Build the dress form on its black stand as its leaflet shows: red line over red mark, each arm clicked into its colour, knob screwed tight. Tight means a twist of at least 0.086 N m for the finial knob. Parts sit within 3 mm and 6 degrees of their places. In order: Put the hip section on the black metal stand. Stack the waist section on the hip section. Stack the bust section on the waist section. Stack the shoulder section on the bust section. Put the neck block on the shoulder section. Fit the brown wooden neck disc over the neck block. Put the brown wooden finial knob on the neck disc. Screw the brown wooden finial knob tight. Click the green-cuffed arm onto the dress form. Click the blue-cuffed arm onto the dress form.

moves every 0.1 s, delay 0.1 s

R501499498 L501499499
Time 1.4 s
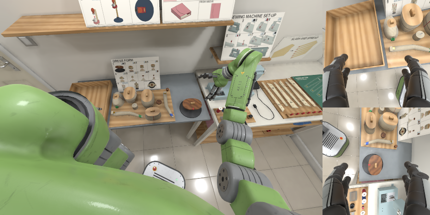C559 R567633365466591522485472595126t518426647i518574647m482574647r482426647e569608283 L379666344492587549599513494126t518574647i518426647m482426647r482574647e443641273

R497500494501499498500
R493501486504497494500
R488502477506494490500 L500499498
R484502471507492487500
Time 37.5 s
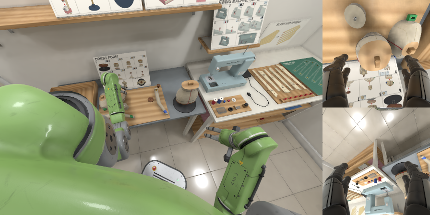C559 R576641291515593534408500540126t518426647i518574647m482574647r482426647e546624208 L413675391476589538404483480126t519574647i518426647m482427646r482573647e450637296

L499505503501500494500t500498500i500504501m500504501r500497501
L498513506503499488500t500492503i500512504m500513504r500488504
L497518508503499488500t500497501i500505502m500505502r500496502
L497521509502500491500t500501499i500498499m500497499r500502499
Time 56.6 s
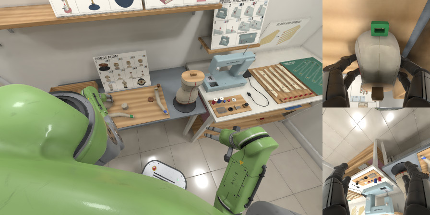C559 R576641291515593534408500540126t518426647i518574647m482574647r482426647e546625209 L384699387492591541402501479087t519553646i518449647m482457647r482550647e434630299

L507463500500502501500
L516456499498506502500
L526453499498509503500
L533455499497511503500
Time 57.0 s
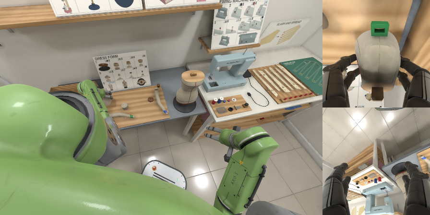C559 R576641291515593534408500540126t518426647i518574647m482574647r482426647e547625208 L388683387491591541401498484087t519553646i518449647m482457647r482550647e436630297

L536457499497512503500
L537457500497513503500
L538458500497513502500e509494505
Re499497498 L538457500497513502500e508493508
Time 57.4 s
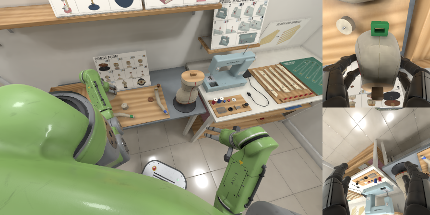C559 R576641291515593534408500540126t518426647i518574647m482574647r482426647e546625209 L404665387494592539400492502087t519553646i518449647m482457647r482550647e442629296

L539459499497513502500
L541460499497513502500
L543462499497513501500
L544463500498514501500
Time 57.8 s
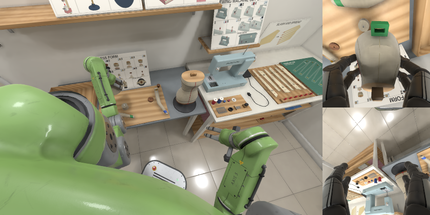C559 R576641291515593534408500540126t518426647i518574647m482574647r482426647e546624208 L421648386497593536403489521087t519553646i518449647m482457647r482550647e446626299

L544465500498514500500
L545466499498513500500
L547467499498513500500
L548468499499514500500
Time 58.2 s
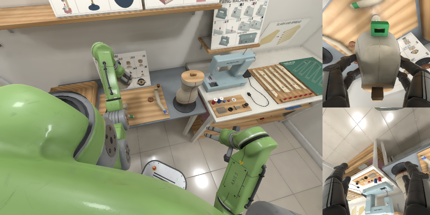C559 R576641291515593534408500540126t518426647i518574647m482574647r482426647e546624208 L440634386502594534409488540087t519553646i518449647m482457647r482550647e451619302

L548470499499514499500
L549471499499514499500
L549473499500513499500
L549474498500513499500
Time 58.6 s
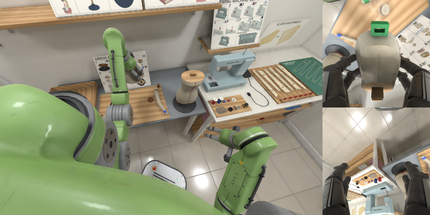C559 R576641291515593534408500540126t518426647i518574647m482574647r482426647e546624208 L461622387509595531419489558087t519553646i518449647m482457647r482550647e457610305

L550475498500513499500
L551475499500514499500
L551477499500514499500
L551479498501513499500
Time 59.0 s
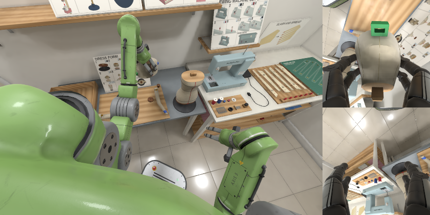C559 R576641291515593534408500540126t518426647i518574647m482574647r482426647e546624208 L483612386516595529432489573087t519553646i518449647m482457647r482550647e465601307

L551482498501513499500
L552483498501513498500
L553486498500514497500
L554490499499514497500
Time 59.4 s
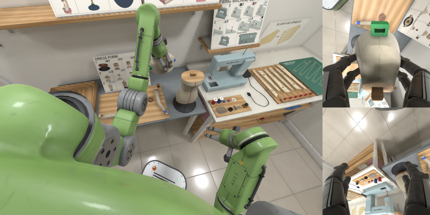C559 R576641291515593534408500540126t518426647i518574647m482574647r482426647e546624208 L505605386522594525447490584087t519553646i518449647m482457647r482550647e473593311

L553494499499514496500
L553498499499514495500
L553502499498514494500
L552506499497514494500
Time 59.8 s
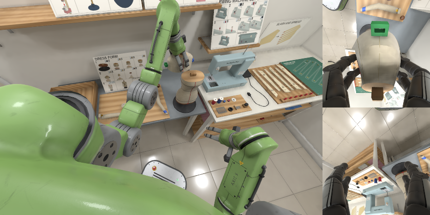C559 R576641291515593535408500540126t518426647i518574647m482574647r482426647e546624208 L529603386532593517466495594087t519553646i518449647m482457647r482550647e483589316

L547507500498512494500
L540506500499510494500
L525503499500506495500
L511501499500503497500
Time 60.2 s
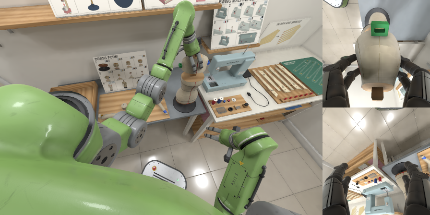C559 R576641291515593534408500540126t518426647i518574647m482574647r482426647e545624207 L549606386540591507483500599087t519553646i518449647m482457647r482550647e491587321

hold
L499499499
hold
hold
